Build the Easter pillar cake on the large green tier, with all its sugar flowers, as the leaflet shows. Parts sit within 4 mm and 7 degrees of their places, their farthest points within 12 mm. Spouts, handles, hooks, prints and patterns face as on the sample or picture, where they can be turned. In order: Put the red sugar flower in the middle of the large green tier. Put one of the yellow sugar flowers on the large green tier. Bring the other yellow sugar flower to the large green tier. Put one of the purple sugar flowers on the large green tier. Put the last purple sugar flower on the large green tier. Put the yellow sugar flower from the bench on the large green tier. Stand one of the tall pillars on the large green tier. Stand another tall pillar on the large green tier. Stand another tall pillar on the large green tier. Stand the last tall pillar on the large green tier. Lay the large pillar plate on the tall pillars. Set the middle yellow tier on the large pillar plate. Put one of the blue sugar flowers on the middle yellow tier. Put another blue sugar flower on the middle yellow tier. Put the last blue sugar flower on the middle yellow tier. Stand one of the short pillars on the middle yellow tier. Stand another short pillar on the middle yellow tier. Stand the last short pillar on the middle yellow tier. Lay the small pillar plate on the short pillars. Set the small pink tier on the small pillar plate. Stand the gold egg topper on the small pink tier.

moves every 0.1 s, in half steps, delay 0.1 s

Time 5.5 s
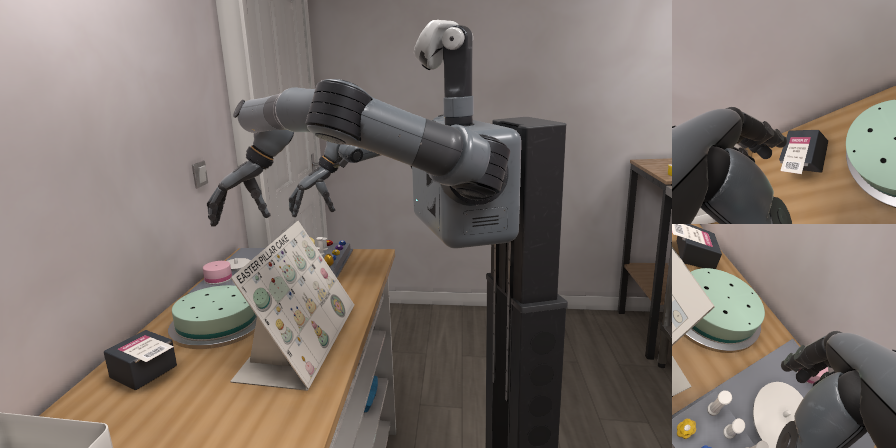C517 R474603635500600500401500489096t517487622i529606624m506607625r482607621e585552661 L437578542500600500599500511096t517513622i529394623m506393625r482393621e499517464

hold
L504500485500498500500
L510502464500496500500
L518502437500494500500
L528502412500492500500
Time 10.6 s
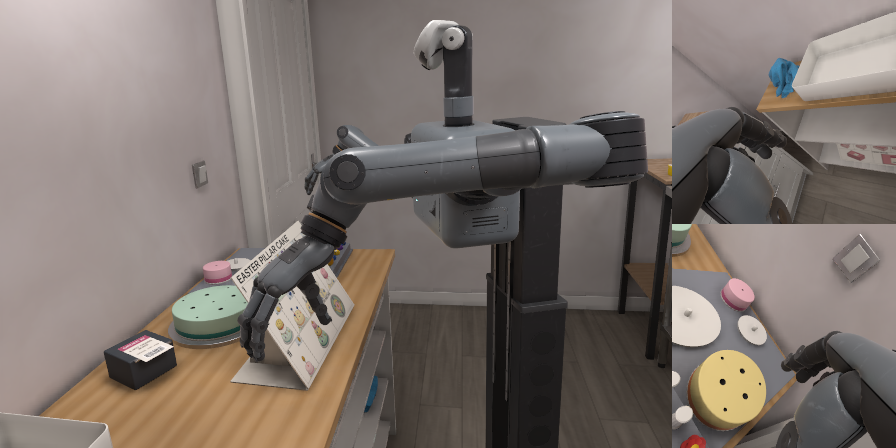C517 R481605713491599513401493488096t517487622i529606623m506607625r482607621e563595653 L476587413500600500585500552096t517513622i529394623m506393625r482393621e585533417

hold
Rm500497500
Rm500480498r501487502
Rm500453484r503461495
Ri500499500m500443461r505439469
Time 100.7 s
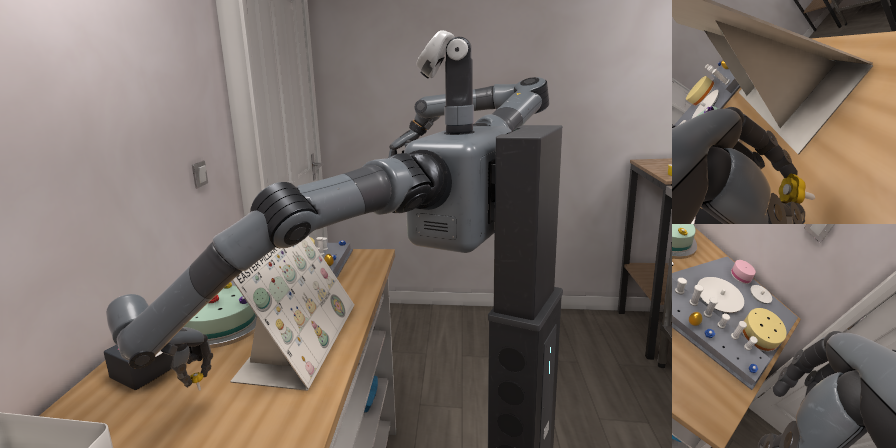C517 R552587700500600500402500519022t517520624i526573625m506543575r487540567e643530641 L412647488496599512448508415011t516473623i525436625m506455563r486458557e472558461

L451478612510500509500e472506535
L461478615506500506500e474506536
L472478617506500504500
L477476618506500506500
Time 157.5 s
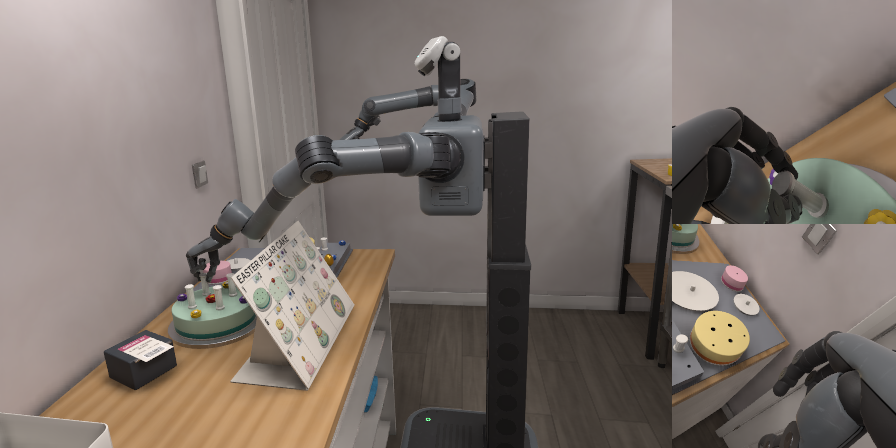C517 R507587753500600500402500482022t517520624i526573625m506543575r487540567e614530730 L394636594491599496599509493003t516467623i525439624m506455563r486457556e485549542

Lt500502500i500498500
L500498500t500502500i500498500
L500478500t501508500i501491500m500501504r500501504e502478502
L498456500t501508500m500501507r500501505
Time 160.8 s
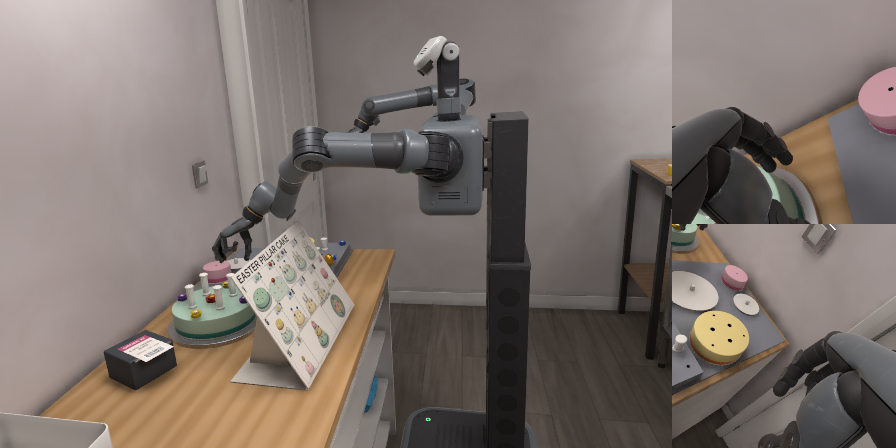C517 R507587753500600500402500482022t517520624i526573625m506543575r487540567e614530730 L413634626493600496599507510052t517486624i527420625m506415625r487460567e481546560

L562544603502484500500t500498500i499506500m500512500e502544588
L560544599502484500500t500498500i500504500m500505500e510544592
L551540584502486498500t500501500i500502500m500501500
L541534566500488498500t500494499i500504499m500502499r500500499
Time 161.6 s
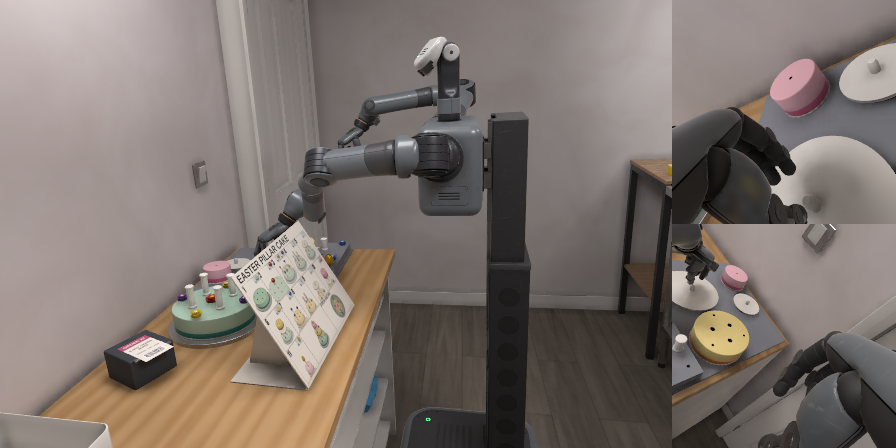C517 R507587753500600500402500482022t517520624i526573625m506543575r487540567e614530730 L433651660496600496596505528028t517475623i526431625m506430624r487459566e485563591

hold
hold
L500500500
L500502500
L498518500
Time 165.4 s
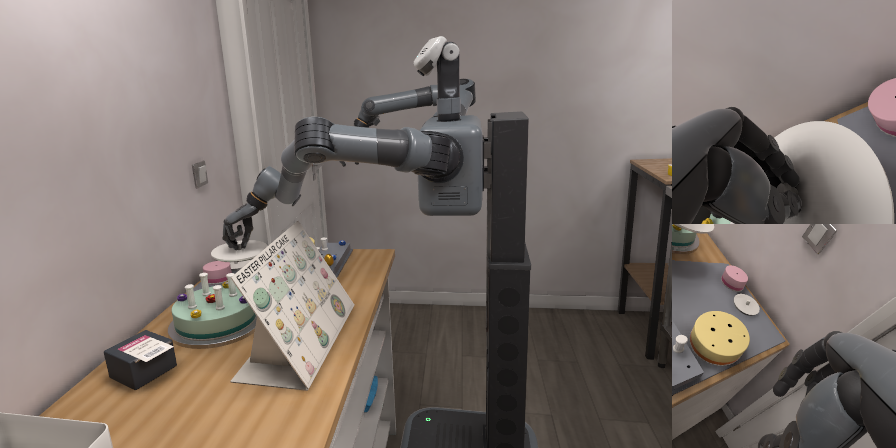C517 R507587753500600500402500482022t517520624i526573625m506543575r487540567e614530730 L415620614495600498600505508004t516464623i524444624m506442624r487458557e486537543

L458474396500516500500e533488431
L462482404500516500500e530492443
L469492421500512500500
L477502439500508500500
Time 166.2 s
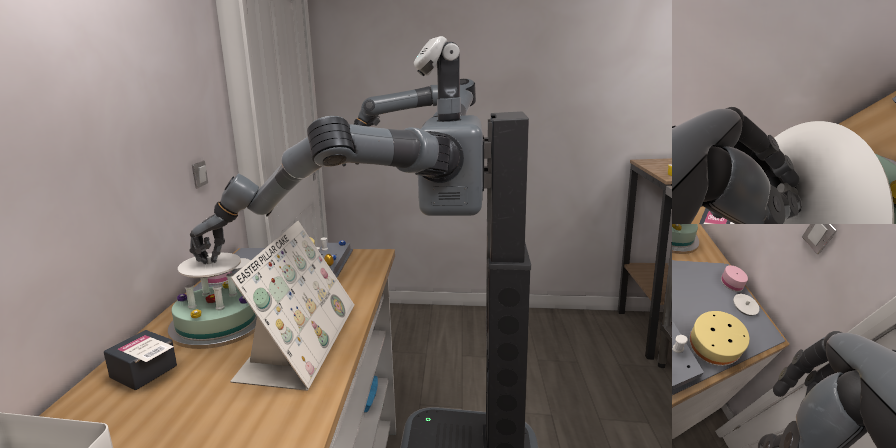C517 R507587753500600500402500482022t517520624i526573625m506543575r487540567e614530730 L402619584494600499600506494004t516464623i524444624m506442624r487458557e494538528

L500522496500500500500
hold
hold
hold
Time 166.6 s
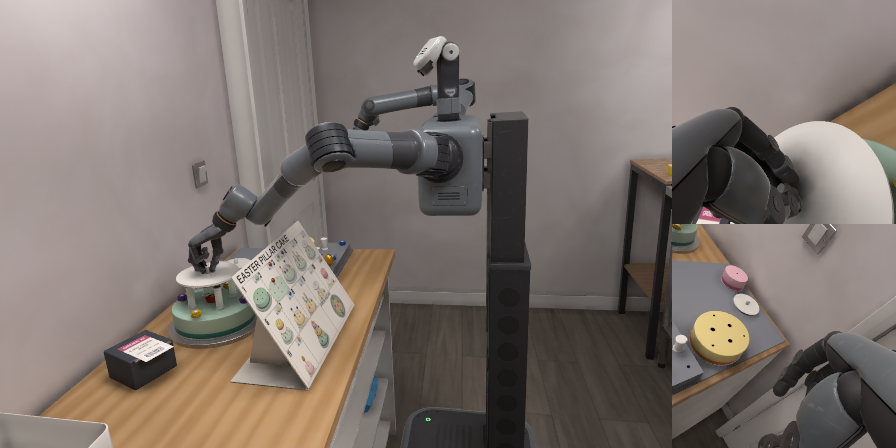C517 R507587753500600500402500482022t517520624i526573625m506543575r487540567e614530730 L401624582494600499600506494004t516464623i524444624m506442624r487458557e493540528

L500500500
L500506500
L502514502498500500500
L502516504
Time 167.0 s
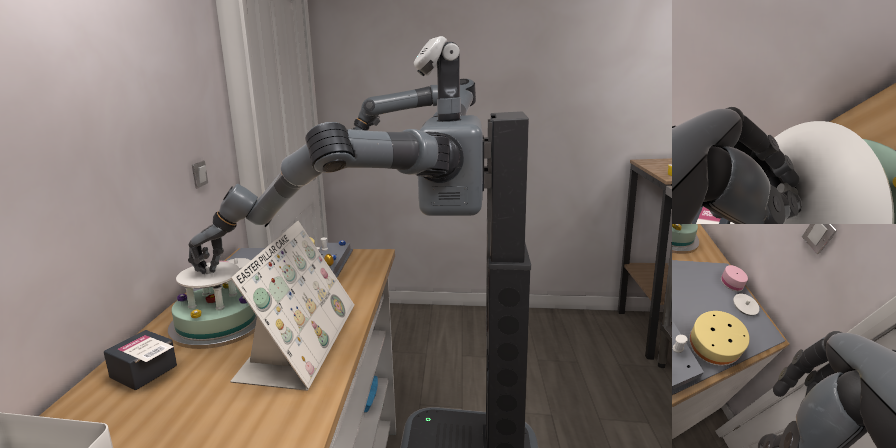C517 R507587753500600500402500482022t517520624i526573625m506543575r487540567e614530730 L402625582494600499600505494004t516464623i524444624m506442624r487458557e493541528

L502514502e494504508
L500514500e496502506
L500514500
L500512500
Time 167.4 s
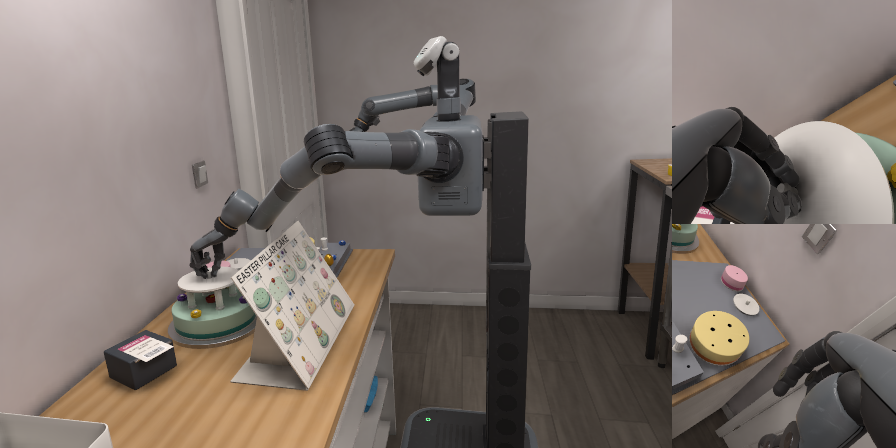C517 R507587753500600500402500482022t517520624i526573625m506543575r487540567e614530730 L402628582494600498600505494004t516464623i524444624m506442624r487458557e492542529

hold
L500510498
hold
hold
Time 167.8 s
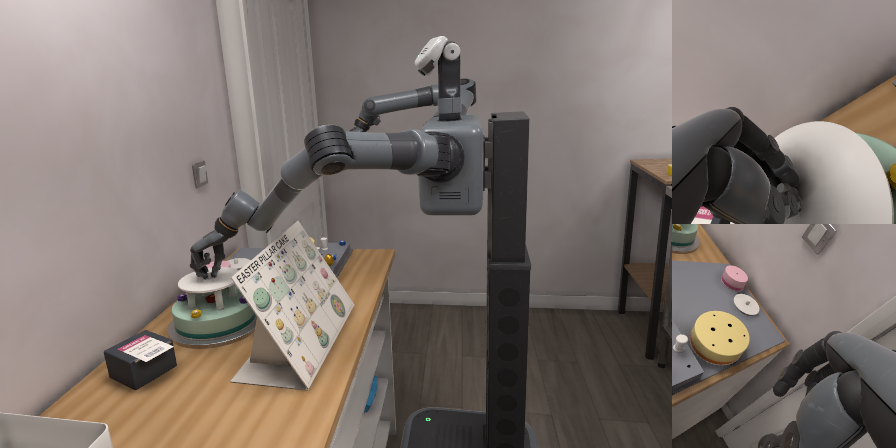C517 R508587753500600500402500482022t517520624i526573625m506543575r487540567e614530730 L402629582494600498600506494004t516464623i524444624m506442624r487458557e492542529

L500504498t501491497i500505498m500504498
L500498498t500501500i500501500m500501500
L500496498i500499500m500499500
Lt500501500i500498500m500498500
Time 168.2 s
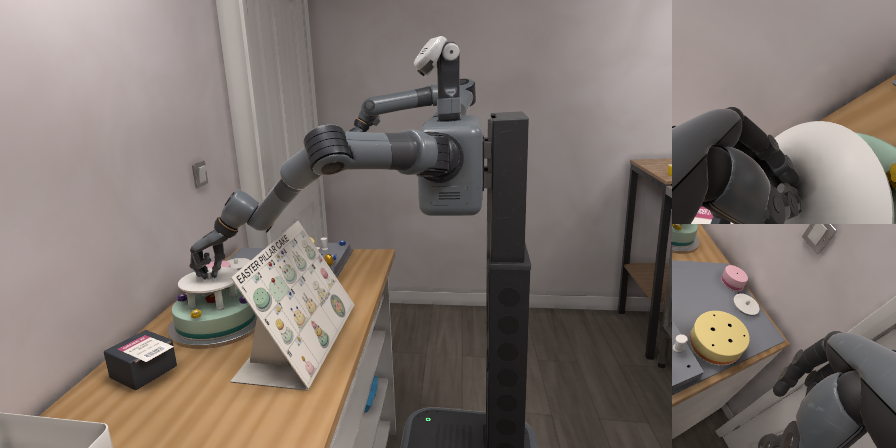C517 R507587753500600500402500482022t517520624i526573625m506543575r487540567e614530730 L402628582495600498600505494006t516465623i524443625m506442625r487458557e492542529

Lt500501500i500498500m500497500
L502494500t500502500i500497500m500497500
L500482500t500509500i501490500m500492500r500501504
L500468500t500510500i501488500m500491500r500502506
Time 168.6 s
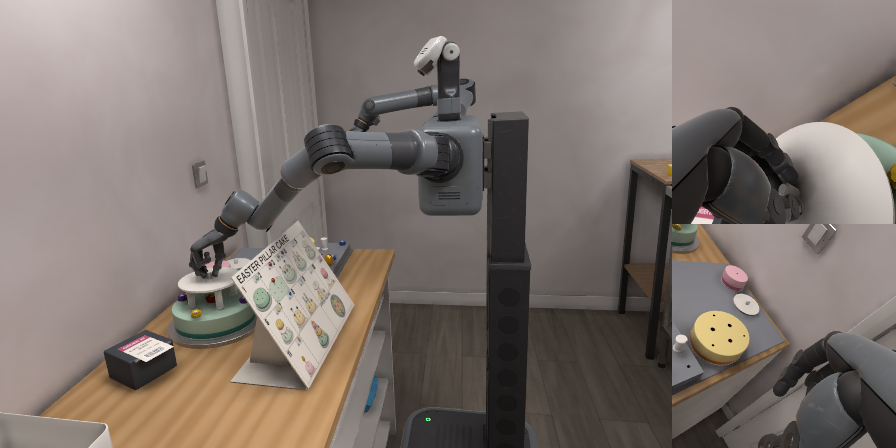C517 R507587753500600500402500482022t517520624i526573625m506543575r487540567e614530730 L402627582494600498600505494011t516467623i525440625m506438625r487458557e492542529

L500450500i501491500r500502506
L502434500r500500506
L502424500t501501500r500500504e516462495
L502424500r500500503e514462499
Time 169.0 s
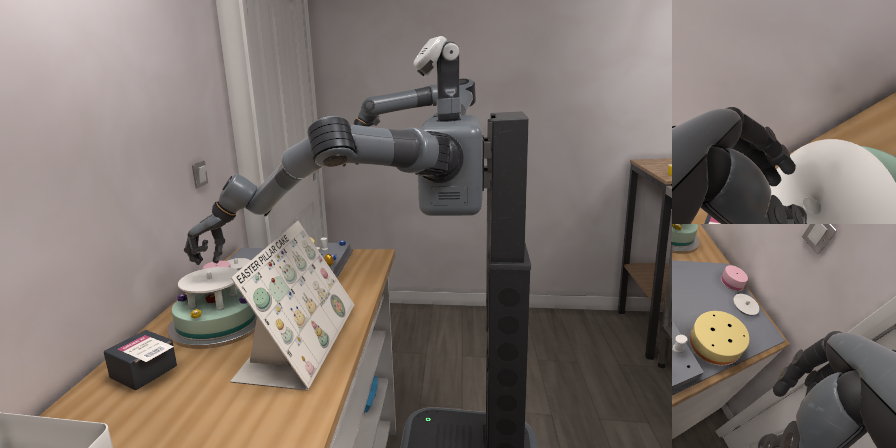C517 R507587753500600500402500482022t517520624i526573625m506543575r487540567e614530730 L402615582494600498600506494030t516476623i526429625m506430625r487460564e494537527

L500438500i500501500
L500458500r500500501
L500480500
hold
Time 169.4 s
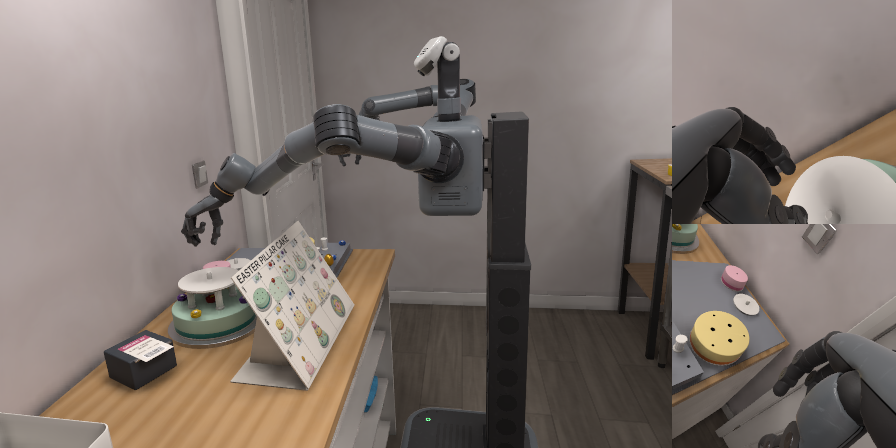C517 R507587753500600500402500482022t517520624i526573625m506543575r487540567e614530730 L402604582494600498600506494029t517476623i526430625m506430625r487460566e497531526

hold
hold
L500502504
L503508522500498500500
L512520555502496498500
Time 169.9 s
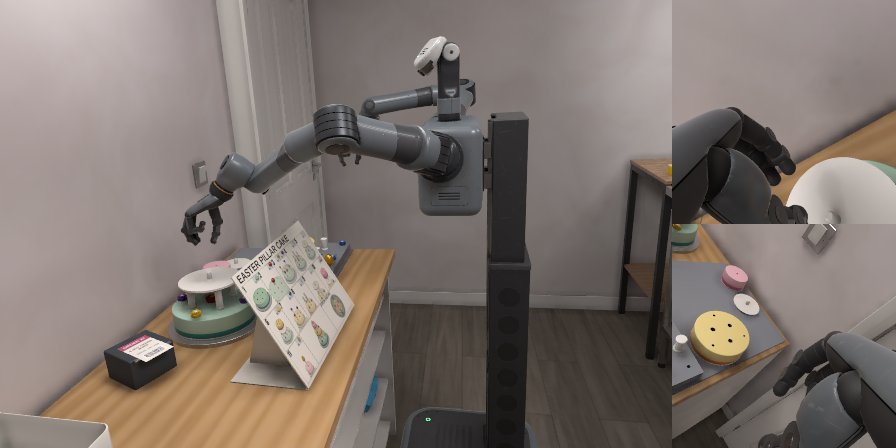C517 R507587753500600500402500482022t517520624i526573625m506543575r487540567e614530730 L402604584494600498600506495029t517476623i526430625m506430625r487460567e496531527

L524534593504494498500
L539546626508492498500
L556556654512490500500
L575560673518488501500e455554576
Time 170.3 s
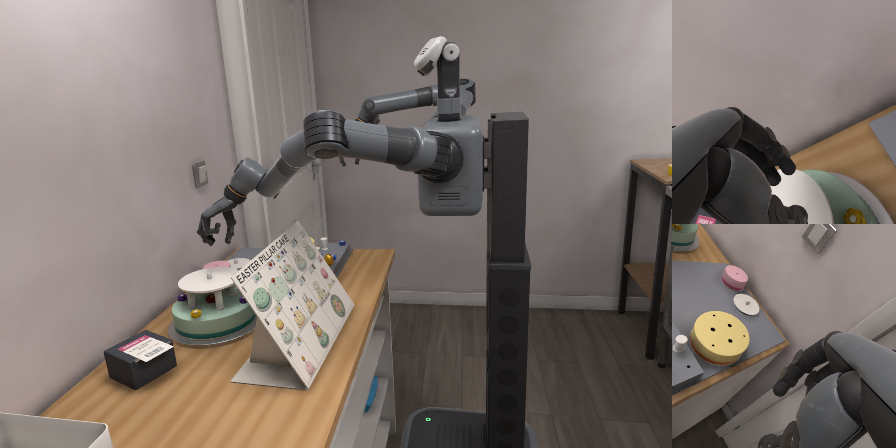C517 R507587753500600500402500482022t517520624i526573625m506543575r487540567e614530730 L409612605496600502600504500029t517476623i526430625m506430625r487460567e491534535

L595558682524486501500e459566582
L609550681530486501500
L617538671534486501500
L620526649536486499500
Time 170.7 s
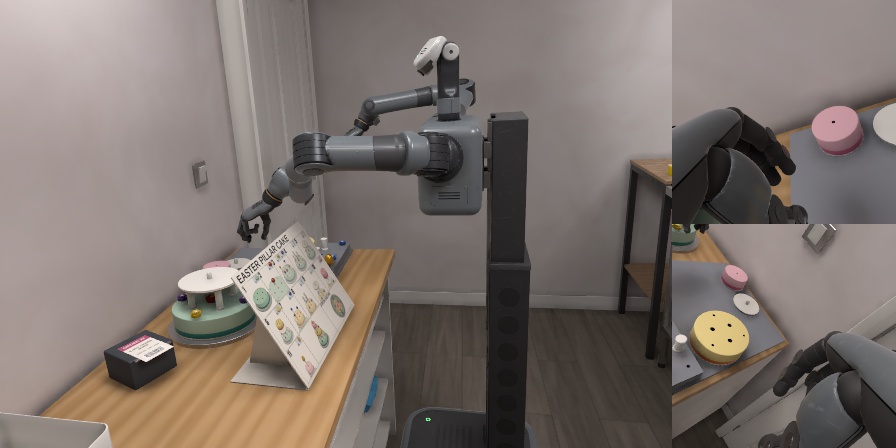C517 R507587753500600500402500483022t517520624i526573625m506543575r487540567e614530730 L430624645494598520599504511029t517476623i526430625m506430625r487460567e482547553

L611512623536486497500
L588504592530488495500
L562500561522492497500
L533498531512496498500
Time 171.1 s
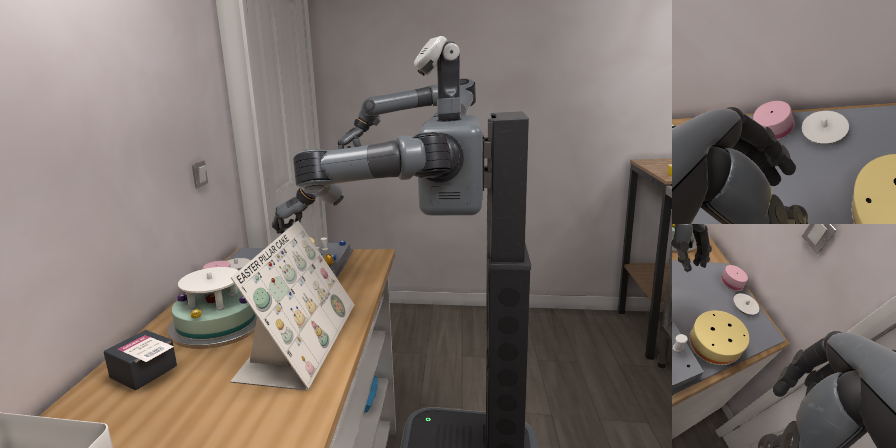C517 R507587753500600500402500482022t517520624i526573625m506543575r487540567e614530730 L452626671493591541598498520029t517476623i526430625m506430625r487460567e481559567

hold
L500498500502500500500
hold
hold
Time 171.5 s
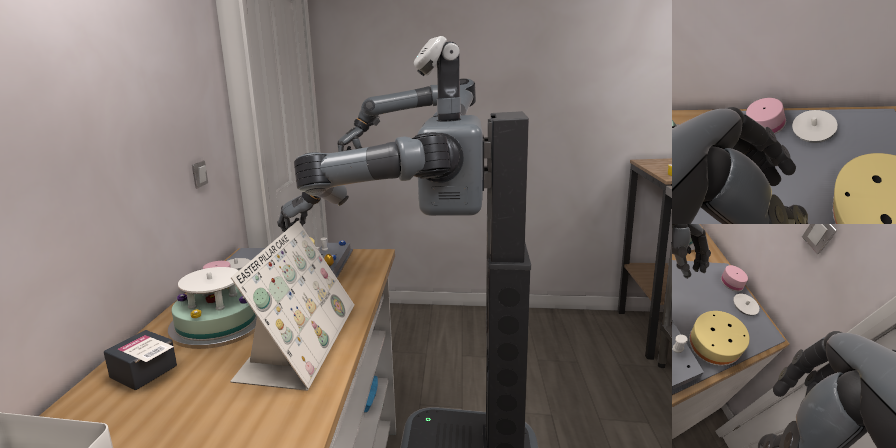C517 R507587753500600500402500482022t517520624i526573625m506543575r487540567e614530730 L454626673493589545598497522029t517476623i526430625m506430625r487460567e481562569

Lt500501500i500499500
Lt500507501i501491502m500507496
Lt500519502i502479502m500521481
Lt500528501i503470500m500524466
Lt500529497i503473497m500517459
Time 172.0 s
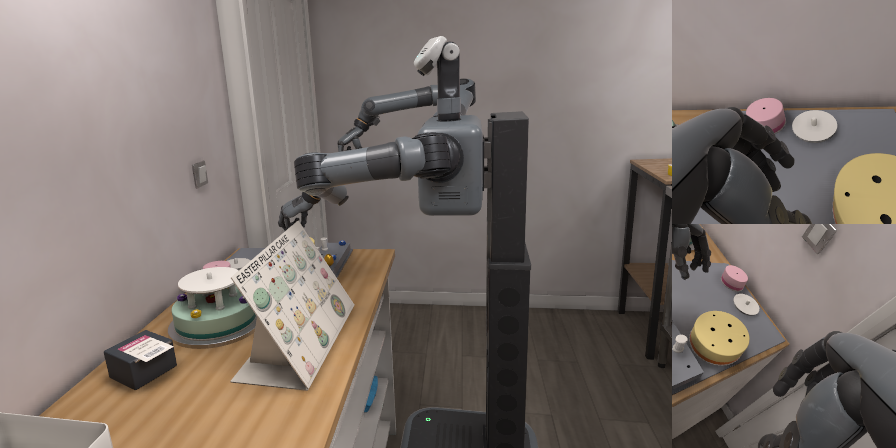C517 R507587753500600500402500482022t517520624i526573625m506543575r487540567e614530730 L454626673493589545598497522040t517487625i527416627m506444614r487460567e481562569

Lt500520497m500508472
Lt500511497m500501485
Lm500500493
Lm500500496
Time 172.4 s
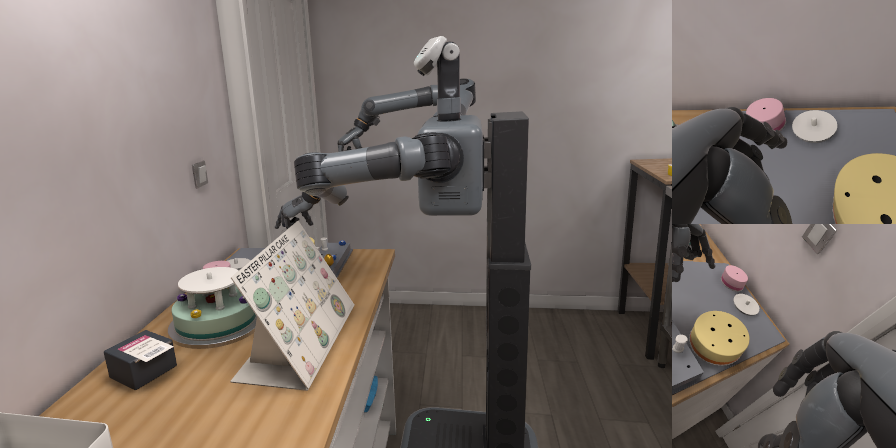C517 R507587753500600500402500482022t517520624i526573625m506543575r487540567e614530730 L454626673493589545598497522070t517513622i529395624m506456578r487460567e481562569

R494504498498500500500t500495500i501505500 L500506502
R480518493494502500500t500490500i501511500 L498518512
R463536486488504498500t500485500i502515500 L497534524
R443554482482504495500t500482500i502517500 L494552538
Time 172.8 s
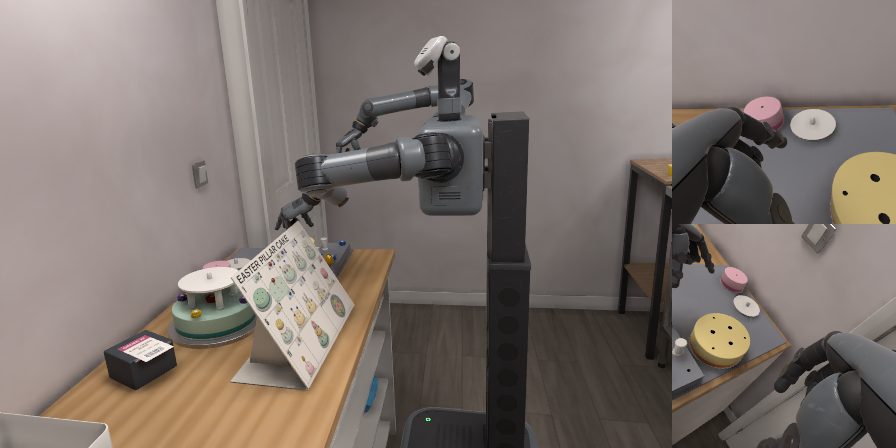C517 R504590752500600497401500483032t517514624i527580625m506543575r487540567e612530731 L454628675493589545598497522071t517513622i529395624m506456575r487460567e481563570

R427568477476506495500t500481500i502518500 L494562544
R417576475474508497500t500482498i501514500 L494558540e514534547
R417578473474508497500t500488498i501511499 L497550530e513524537
R417578471472508495500 L499538518
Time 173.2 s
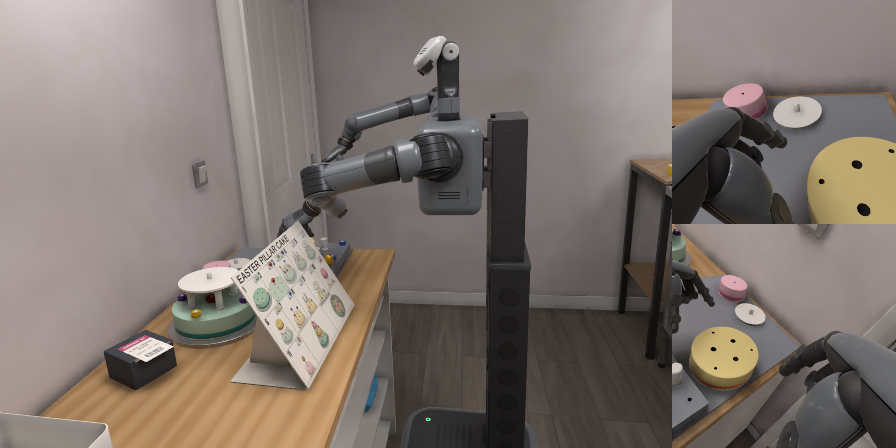C517 R488605746504598479401501488065t517491623i529601625m506543575r487540567e596535739 L453641684493589545598497522071t517513622i529395624m506456575r487460567e483570580

R417578469472506495500i500503499 L502528508
R415580470474506497500 L500514502
R415580470474508497500
R415578470474508497500
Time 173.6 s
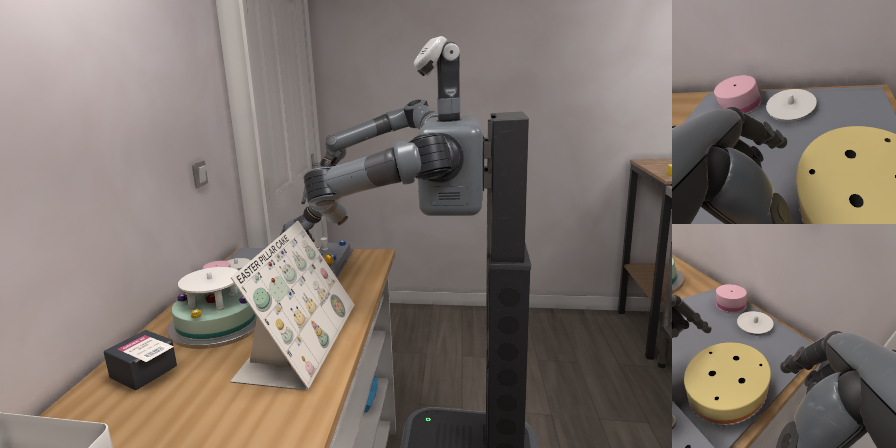C517 R470622739506591458400503492070t517487622i529604624m506543575r487540567e574546743 L453646685493589545598497522071t517513622i529395624m506456575r487460567e485574584

R419576473474508497500
R429566477476508497500
R443556482480506497500
R459542486484506499500
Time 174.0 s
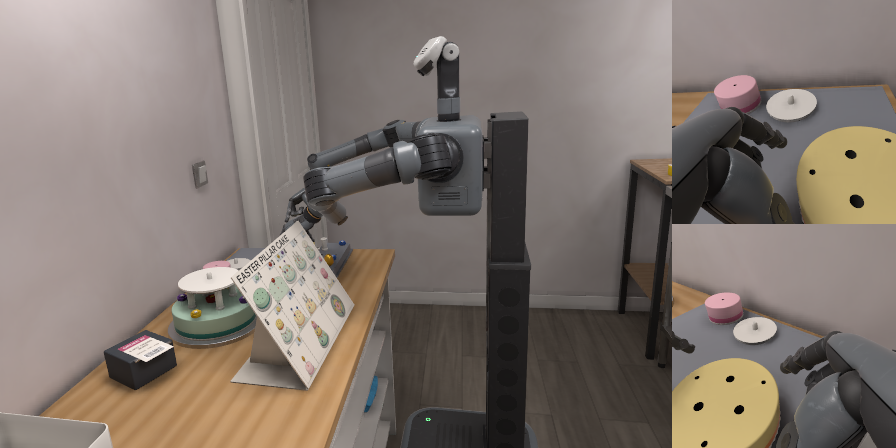C517 R453637733506581441400505496070t517487622i529603624m506543575r487540567e554562738 L452646685493589545598497522071t517513622i529395624m506456575r487460567e485574584

R470536489490504500500e465550471
R480534491496502500500e473542475
R486530493e479528479
R492516498
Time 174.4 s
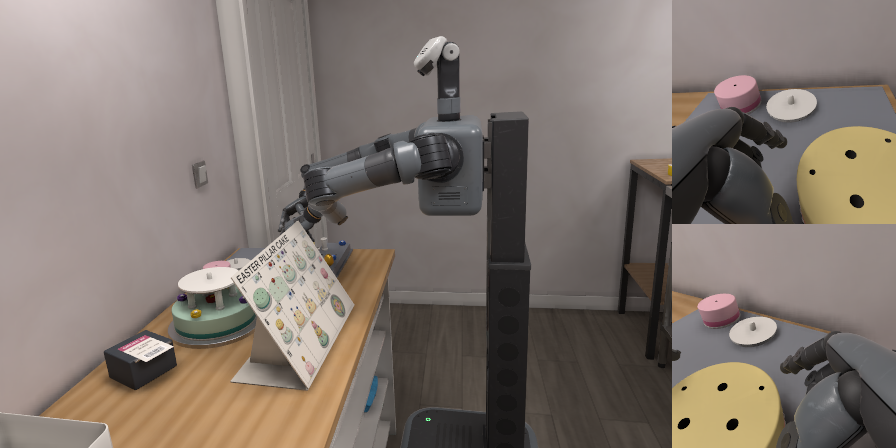C517 R447645730506576436400506498070t517487622i529603624m506543575r487540567e544574731 L453646685493589545598497522071t517513622i529395624m506456575r487460567e485574584

hold
hold
hold
hold
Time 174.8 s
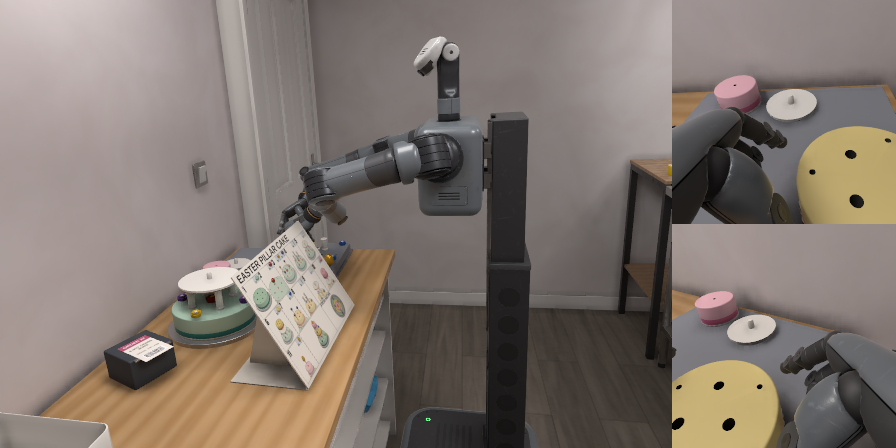C517 R447647730506577436400506498070t517487622i529603624m506543575r487540567e542575730 L453646685493589545598497522071t517513622i529395624m506456575r487460567e485574584

R498512494 L498514506
R494526488 L495530514
R494528488 L495534514
R496524492 L496528510
